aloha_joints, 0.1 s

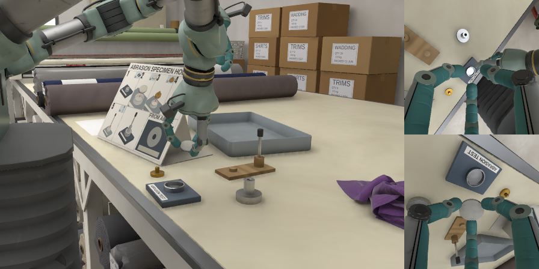R joints 127 17 -130 105 -58 48 128, 466 -7 128, 0 35 -94, -12 93 35, 34, tips 0 -25 147, 22 12 147, -22 12 146. L joints 111 28 -87 72 -88 103 -78, 562 75 290, 0 -49 -87, -8 -87 49, 27, tips 0 23 146, 17 -10 145, -19 -11 145. Torso joints 259. Base. Camera 227 -770 339, 32 92 -23, 94 -33 1
[1.940, 0.488, -1.522, 1.251, -1.539, 1.802, -1.367, 0.19, 0.000, 0.023, 0.146, 0.017, -0.010, 0.145, -0.019, -0.011, 0.145, 2.210, 0.304, -2.271, 1.830, -1.011, 0.833, 2.237, 0.24, 0.000, -0.025, 0.147, 0.022, 0.012, 0.147, -0.022, 0.012, 0.146, 0.259, 0.000, 0.000, 0.000]

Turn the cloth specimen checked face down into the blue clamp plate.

[2.006, 0.455, -1.659, 1.216, -1.633, 1.912, -1.461, 0.19, 0.000, 0.023, 0.146, 0.016, -0.009, 0.145, -0.018, -0.011, 0.145, 2.270, 0.105, -2.315, 1.788, -1.024, 0.924, 2.317, 0.13, 0.000, -0.021, 0.145, 0.014, 0.008, 0.144, -0.015, 0.009, 0.143, 0.259, 0.000, 0.000, 0.000]
